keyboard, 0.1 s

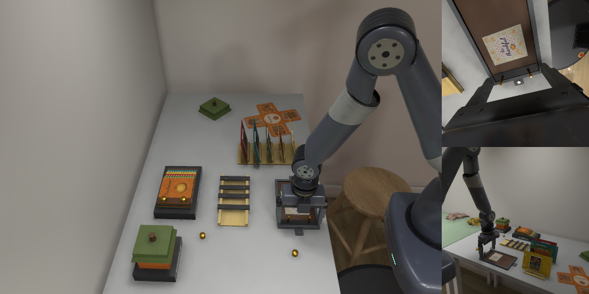R 185 839 633, 0 100 -1, 100 0 -7, 105. Base. Camera 869, -3 66 75, 100 5 0

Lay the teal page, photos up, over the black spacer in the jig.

> a1 r15 w3
